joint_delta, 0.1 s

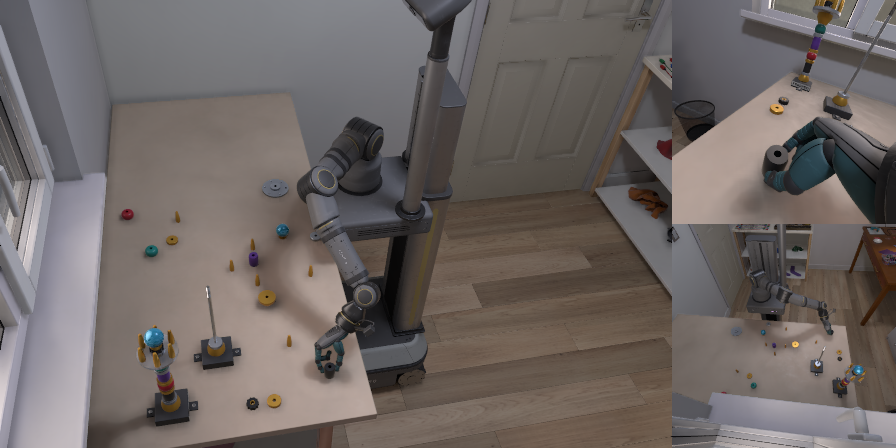R joints -43 83 55 79 -127 65 156, 258 555 31, 3 50 -87, 100 -6 0, 14, tips 13 20 104, 13 56 105, 5 37 59. Torso joints 573. Base. Camera 496 1432 1453, -18 -69 -70, -98 21 5

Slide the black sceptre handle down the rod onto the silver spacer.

R591420534601513465437487t501512498i502488497m500500498 B500500500
